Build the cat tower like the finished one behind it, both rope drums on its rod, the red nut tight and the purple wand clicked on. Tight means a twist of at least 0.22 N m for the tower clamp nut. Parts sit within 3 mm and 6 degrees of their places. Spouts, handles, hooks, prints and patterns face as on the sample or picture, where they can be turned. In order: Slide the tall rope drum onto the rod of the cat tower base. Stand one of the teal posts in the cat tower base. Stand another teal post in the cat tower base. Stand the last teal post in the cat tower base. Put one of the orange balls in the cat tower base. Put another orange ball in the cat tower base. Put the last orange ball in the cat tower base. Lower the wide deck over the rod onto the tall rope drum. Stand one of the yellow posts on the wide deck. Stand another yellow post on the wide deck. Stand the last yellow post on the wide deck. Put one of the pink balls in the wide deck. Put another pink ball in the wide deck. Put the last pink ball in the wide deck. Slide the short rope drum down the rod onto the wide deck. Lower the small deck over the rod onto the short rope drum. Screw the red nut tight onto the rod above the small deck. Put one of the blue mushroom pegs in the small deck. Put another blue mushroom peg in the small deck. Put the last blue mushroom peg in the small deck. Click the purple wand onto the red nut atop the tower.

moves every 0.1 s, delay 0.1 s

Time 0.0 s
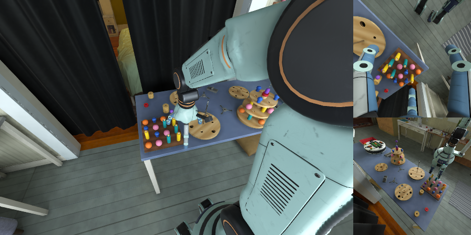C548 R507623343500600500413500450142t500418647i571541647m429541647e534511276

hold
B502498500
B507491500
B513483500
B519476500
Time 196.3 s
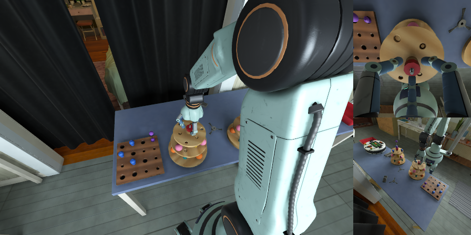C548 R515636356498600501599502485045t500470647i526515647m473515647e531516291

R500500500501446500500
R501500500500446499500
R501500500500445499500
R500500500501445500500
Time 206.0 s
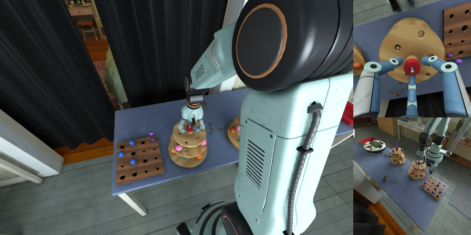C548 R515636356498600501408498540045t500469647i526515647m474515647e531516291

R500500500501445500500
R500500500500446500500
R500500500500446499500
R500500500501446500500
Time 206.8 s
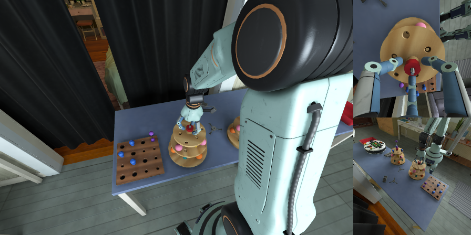C548 R515636356499600501455500411045t500469647i526515647m474515647e531516291

hold
Rt500505500i495497500m505497500
hold
Rt500505500i495497500m505497500
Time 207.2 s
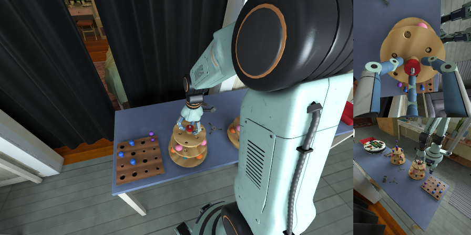C548 R515636356499600501456500410041t500472647i525514647m475514647e531516291

Rt500505500i495497500m505497500
Rt500505500i495497500m505497500
Rt500505500i495497500m501499500
Rt500505498i492495496m508495496
Rt500515492i480488488m521488488
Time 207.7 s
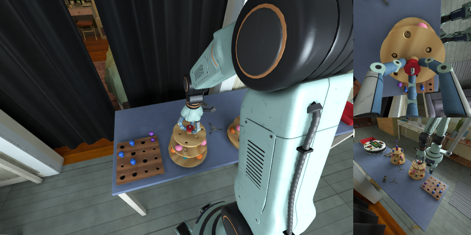C548 R515636356499600501456500410031t500477647i520512648m479512648e531516291

Rt500523488i471483480m530483481
Rt500518491i476487485m524487486
R500499500500512500500
R500499500500534500500
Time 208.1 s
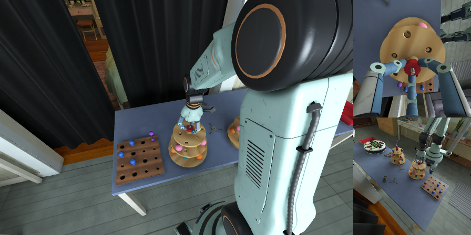C548 R515636356499600501454500411028t500478646i519511647m481510646e531516291

R500499500499550500500t500518491i475486485m524487486
R500499500499554500500t500520490i474485483m526486484
R500499500500555500500t500522488i471484480m529485481
R500499500500554500500t500524486i468482477m531483478
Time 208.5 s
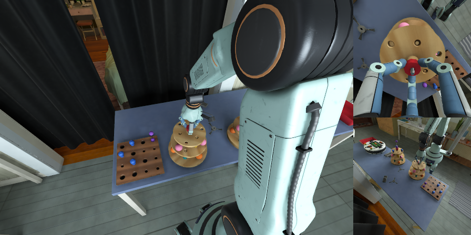C548 R515636355499600500407499465028t500478646i519511647m481510646e531517291

R500499500499555501500
R500499500499555501500t500524487
R500499500499555500500
R500499500499554500500
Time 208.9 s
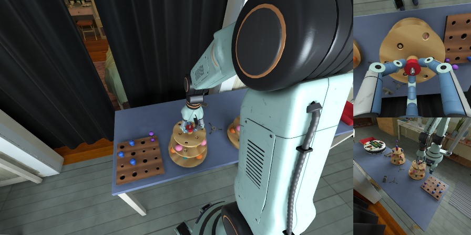C548 R515637355498600501411498546027t500478645i519511647m481510646e531516291

R500499501500554500500
R500499501500556500500
R499499501499555500500
R500499501499554500500
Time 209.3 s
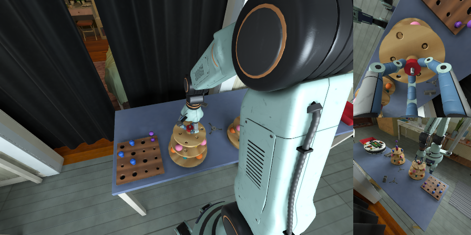C548 R515637356498600501474499597027t500478646i519510647m481510646e531516291

R500499501500555500500
R500499501500555501500i467483477m531485480
R500499501500555501500
R500499501499555500500
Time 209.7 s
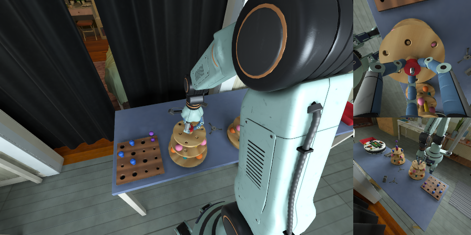C548 R515637355498600501554500584027t500478646i520510647m482510646e531516291

R500499501499555500500
R500499502500555500500
R500499502500555500500i465486477m528481480
R501499501499555501500i464491477m526477479
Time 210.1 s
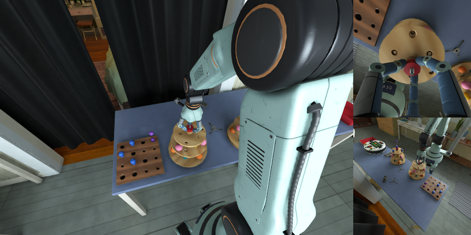C548 R515637356499600501598501517027t500479645i521503646m485516645e531516291

R501499501500543500500i463495478m524473480
R501499501500521500500
Ri462497478m523471480
hold
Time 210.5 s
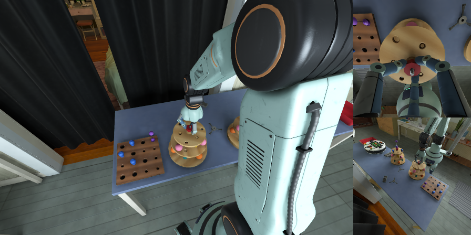C548 R515637356498600501595502469026t500479645i521503646m486517645e531517292

Ri462498477m522469479
R501499500500512500500t501523488i461499477
R501499500500532500500
R500499500500535500500i461500477m522468478
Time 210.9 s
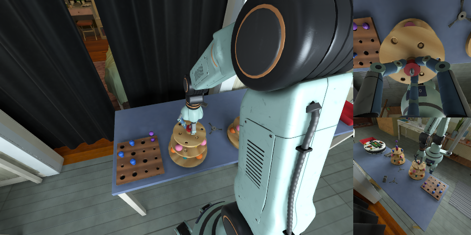C548 R515637356499600501590502456026t500479645i520504646m484516646e531517292

R500499500500519500500
Rt501523488i461501477m521467478
hold
Rt501523488i460503477m521465477
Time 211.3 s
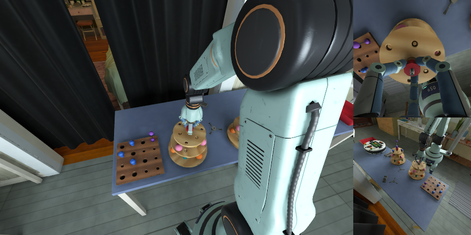C548 R515637356499600501577502436026t500479645i520504646m484516646e531517292

hold
Rt501517492i468501484m519472483
R500499499t500506497i490498496m508492496
Rt500499500i502499500m501501500
Rt500497500i503501500m498502500
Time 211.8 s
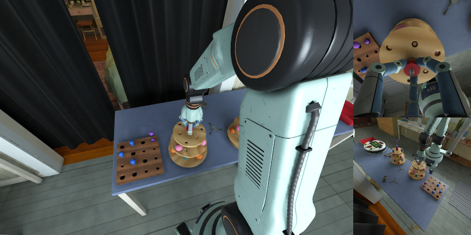C548 R515637356499600501577502437027t500479645i520505646m483515646e531517291

Rt500496500i504503500m496502500
Rt500491500i507509500m491501500
Rt500492501i506510500m491500500
Rt500495501i503508500m494499500
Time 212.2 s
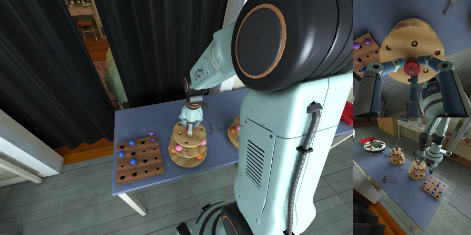C548 R515636356499600501577502436037t500474646i525508646m479518646e531516291

R500498500
R500488500500499500500m499499500
R497478501501496500500
R483478502501492499500
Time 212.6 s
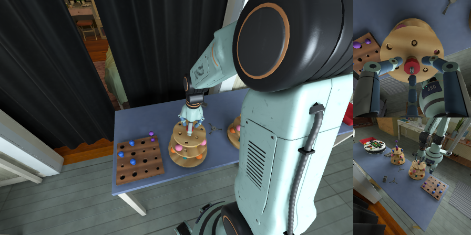C548 R515634356499600501577502436047t500469646i528515646m473517646e531516290

R467487503500488499500t500503500i497499500m502498500
R456501504499486500500t500507498i492496498m508495498
R450512504500485500500t500502500i497499500m502498500
R447517504500485500500t500509497i490494496m510494496
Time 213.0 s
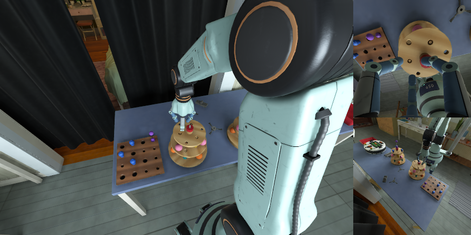C548 R503629357499600501586501450042t500471646i525515646m475515646e528516290

R447517503500486500500t500498501i502501501m498501501
R447517503500486501500
R448517504500486501500
R448517504500485501500
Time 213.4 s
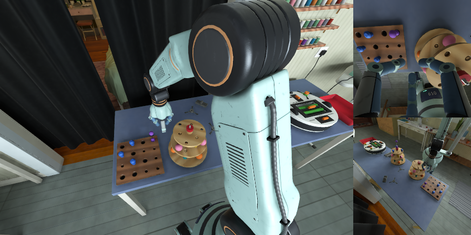C548 R479636358500600501595500470036t500473646i522513645m478513646e517523298

R447517504500485501500
R448517503500486501500
R448519503500486500500
R452525504501485500500
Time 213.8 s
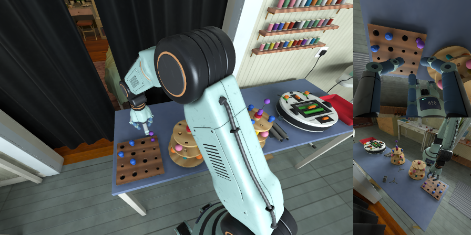C548 R456643360500600501600500492040t500471646i524514646m476514646e504533305

R457533504501485501500
R467540503500486501500
R477545502500487501500
R487541501500489501500
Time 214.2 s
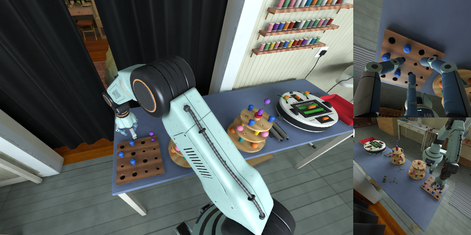C548 R437657362500600501599499514040t500471646i524514646m476514646e491547311

R495529500500492501500
R499516500
hold
hold
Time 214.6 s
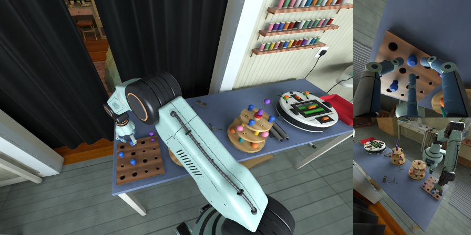C548 R434671362500600501597500526040t500471646i524514646m476514646e486556314

hold
R501506500
R501513500
R500514500
